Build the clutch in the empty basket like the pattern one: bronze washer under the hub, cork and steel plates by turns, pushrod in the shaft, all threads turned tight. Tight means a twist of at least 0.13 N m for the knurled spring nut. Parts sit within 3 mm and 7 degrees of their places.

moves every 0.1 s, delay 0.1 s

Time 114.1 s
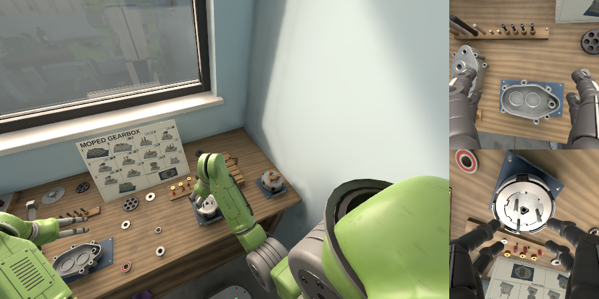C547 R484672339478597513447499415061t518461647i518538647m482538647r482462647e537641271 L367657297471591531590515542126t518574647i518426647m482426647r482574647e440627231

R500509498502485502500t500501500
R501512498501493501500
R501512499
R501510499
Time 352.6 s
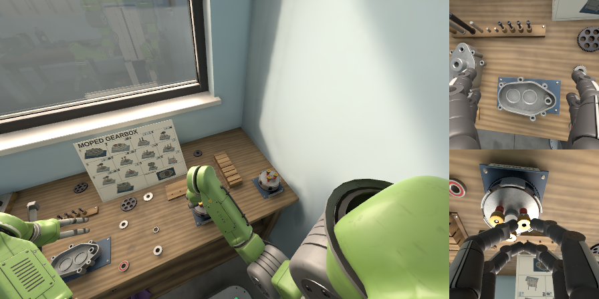C547 R480672336487595528409499459014t517486647i518516647m482506644r482493644e537645267 L367658297471591531590515542126t518574647i518426647m482426647r482574647e441627230

R506500499500560499500i501493498m500499500r500500499e480495510
R506500498500560499500t501506498i501494498m500501500r500499500
R505500497500560500500t500505498i501494498m500501500r500499500
R504500496500560500500t500504498i501495499m500502501r500498501
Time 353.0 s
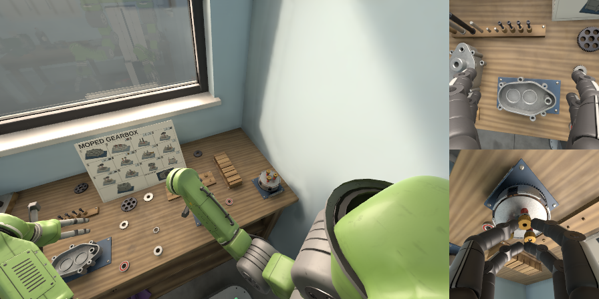C547 R483673336514595528410500544014t518486647i518517647m482507644r482491644e530643271 L367659297471591531590515542126t518574647i518426647m482426647r482574647e441627230

R504500495500559500500i501496499m500502501
R503500495500559500500i501495498m500501500
R503499494500558500500t501506498i501494498m500499499r500501500
R502499494500549499500t501508497i501493498m500497499r500503499
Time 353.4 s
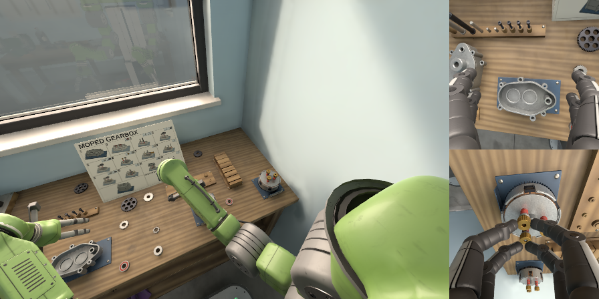C547 R484673334530595507476500597015t518485647i518516647m482508645r482490645e522632278 L367659297471591531590515542126t518574647i518426647m482426647r482574647e441627230

R501499496500537500500t500509497i501491497m500496498r500505498
R501499497500520500500t500508497i501490497
R501499499500507500500t500505498i501494498m500501500r500499500
Rt500504498i501495498m500502501r500498501
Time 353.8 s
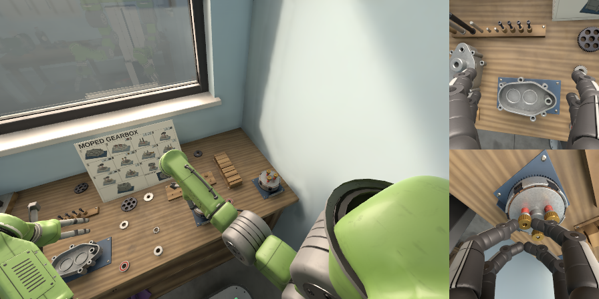C547 R485673332531595493520500598014t518486647i518517647m482506644r482492644e520622282 L368659297471591531590515542126t518574647i518426647m482426647r482574647e441627230

R502500499i501495498
Ri501495499
Rt500503499i501496499
R501499500501497500500t500501500i500498500
